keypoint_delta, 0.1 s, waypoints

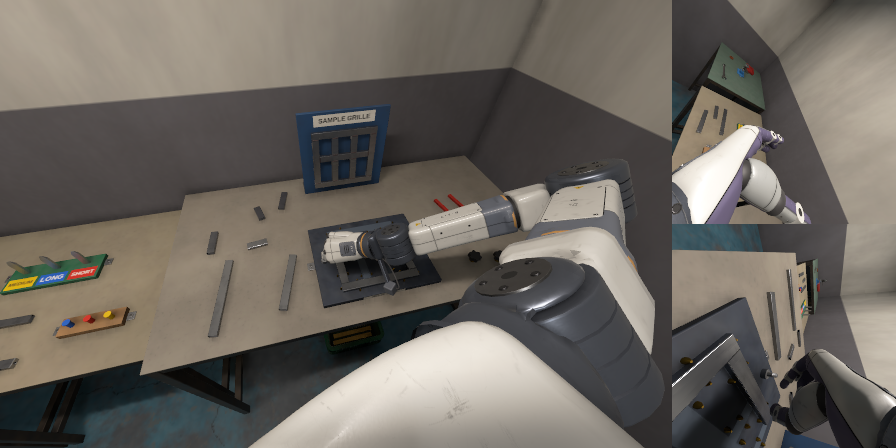R -3 577 424, -17 72 67, -97 0 -24, 13, tips 15 27 124, 15 67 125, 6 45 63, -10 43 56, -22 42 51. L -459 181 231, -10 10 99, 97 -20 12, 96, tips 15 12 123, 21 -106 124, 4 -106 125, -13 -107 122, -28 -104 102. Base. Head -37 48. Camera 644, 0 74 67, 100 0 0

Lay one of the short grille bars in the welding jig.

R450480510507500502493500498t500495500i500504500m500498507r500499504l501498505 L499500500 B500500500 E501500
